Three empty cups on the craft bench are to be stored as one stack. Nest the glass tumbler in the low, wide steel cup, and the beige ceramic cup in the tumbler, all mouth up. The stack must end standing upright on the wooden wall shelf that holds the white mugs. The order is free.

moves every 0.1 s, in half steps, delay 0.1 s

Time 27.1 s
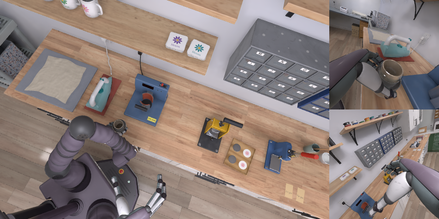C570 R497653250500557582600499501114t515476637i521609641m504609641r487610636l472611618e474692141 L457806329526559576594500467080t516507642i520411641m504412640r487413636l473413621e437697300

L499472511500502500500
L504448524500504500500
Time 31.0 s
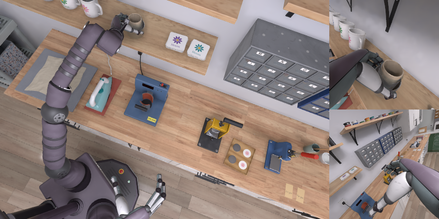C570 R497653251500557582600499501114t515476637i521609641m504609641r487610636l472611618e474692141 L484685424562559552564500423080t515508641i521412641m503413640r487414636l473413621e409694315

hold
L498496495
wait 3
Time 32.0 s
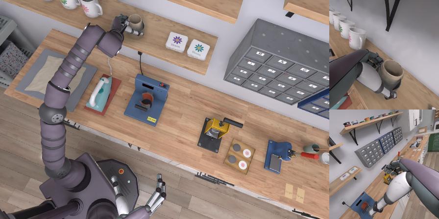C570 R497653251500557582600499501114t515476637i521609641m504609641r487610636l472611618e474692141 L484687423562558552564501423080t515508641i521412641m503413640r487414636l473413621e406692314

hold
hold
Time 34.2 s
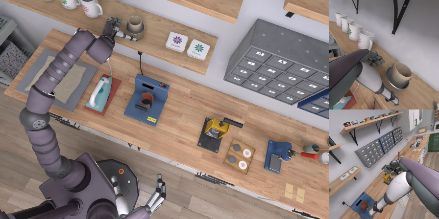C570 R497653251500557582600499501114t515476637i521609641m504609641r487610636l472611618e474692141 L472684413563557553564501423111t515521639i521395641m504394641r488394636l472394621e389684302

L418486431
L438492444
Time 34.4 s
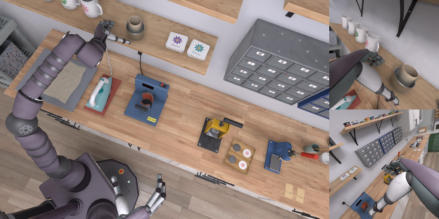C570 R496653251500557582600499501114t515476637i521609641m504609641r487610636l472611618e474692141 L465682406563557553564501423111t515521639i521395641m504394641r488394636l472392620e381681296

L457496464
L478498481
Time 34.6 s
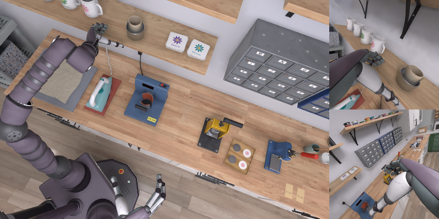C570 R496653250500557582600499501114t515476637i521609641m504609641r487610636l472611618e474692141 L459682401563557553564501423112t515521639i521395641m504394641r488394636l472392620e377681292

hold
hold
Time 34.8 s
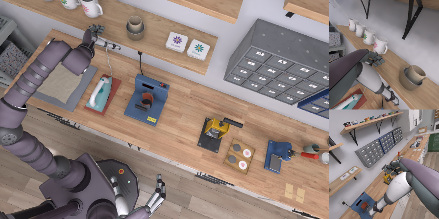C570 R496653251500557582600499501114t515476637i521609641m504609641r487610636l472611618e474692141 L458682400563557553564501423112t515521639i521395641m504394641r488394636l472392620e376681291

hold
hold
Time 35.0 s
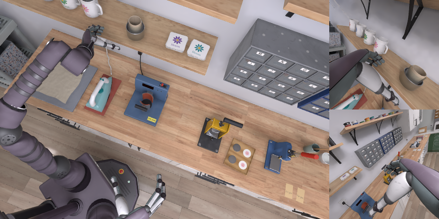C570 R496653251500557582600499501114t515476637i521609641m504609641r487610636l472611618e474692141 L458682400562557553564501423111t515521639i521395641m504394641r488394636l472392620e376681291

hold
L500500500
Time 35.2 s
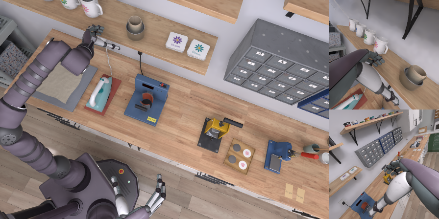C570 R496653251500557582600499501114t515476637i521609641m504609641r487610636l472611618e474692141 L458682400562557553564501423111t515521639i521395641m504394641r488394636l472392620e376681291

hold
hold
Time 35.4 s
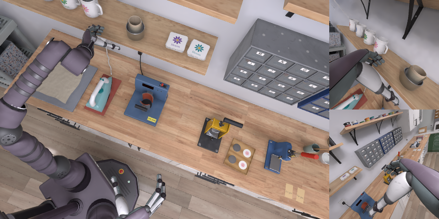C570 R496653251500557582600499501114t515476637i521609641m504609641r487610636l472611618e474692141 L458682400562557553564501423111t515521639i521395641m504394641r488394636l472392620e376681291

hold
hold
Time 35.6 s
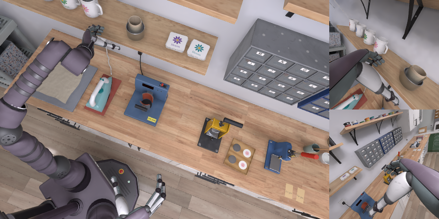C570 R496653251500557582600499501114t515476637i521609641m504609641r487610636l472611618e474692141 L458682400562557553564501423111t515521639i521395641m504394641r488394636l472392620e376681291

done
